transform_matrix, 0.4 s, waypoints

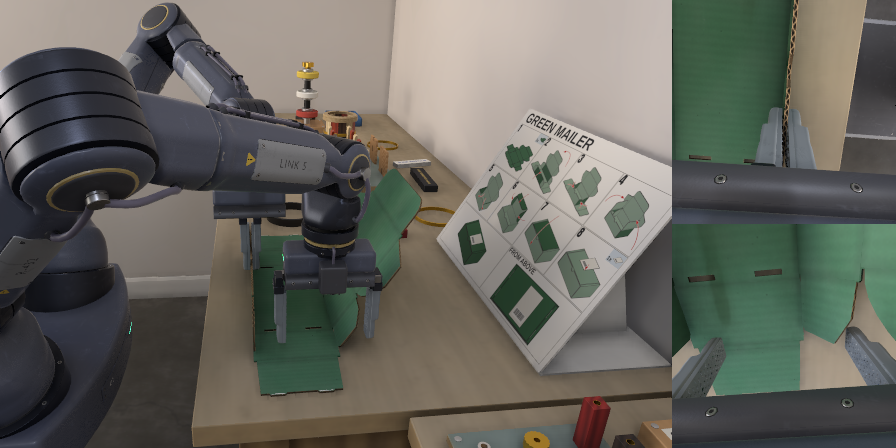R 473 -154 38, 0 -1 -100, 100 0 0, 105. L 380 43 42, 1 -26 -96, -100 0 -1, 3. Base. Camera 372 -760 445, 16 91 -39, 99 -16 4
right matrix: 0.002 1.000 -0.004 0.473 1.000 -0.002 -0.006 -0.154 -0.006 -0.004 -1.000 0.038; gripper: 0.105
left matrix: -0.005 -1.000 0.006 0.380 -0.965 0.003 -0.263 0.043 0.262 -0.008 -0.965 0.042; gripper: 0.003
base: 0.000 0.000 0.000

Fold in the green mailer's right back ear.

right matrix: 0.009 1.000 0.002 0.455 1.000 -0.009 -0.008 -0.139 -0.008 0.002 -1.000 0.037; gripper: 0.056
left matrix: -0.004 -1.000 0.002 0.378 -0.965 0.003 -0.261 0.042 0.261 -0.003 -0.965 0.033; gripper: 0.000
